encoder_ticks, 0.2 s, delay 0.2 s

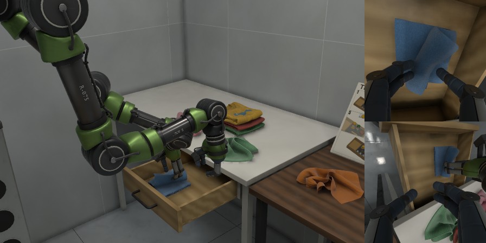R joints 6 4 97 -8 -97 -94, 507 -206 851, 9 53 -85, 0 85 53, 28, tips 0 -23 146, 12 22 147, -12 22 147. L joints -37 33 31 -39 -97 -42, 512 12 734, 7 19 -98, -5 98 18, 39, tips 0 29 146, 12 -27 147, -12 -27 147. Torso joints 678. Base. Camera -199 -1039 1479, 55 74 -38, 79 -61 -5
2115,2096,3153,1958,949,977,28,0,-23,146,12,22,147,-12,22,147,1623,2421,2403,1600,942,1575,39,0,29,146,12,-27,147,-12,-27,147,678,0,0,2048

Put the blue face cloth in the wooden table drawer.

2115,2095,3153,1958,950,977,28,0,-23,146,12,22,147,-12,22,146,1640,2326,2643,1617,876,1482,45,0,31,146,12,-30,147,-12,-31,147,678,0,0,2048
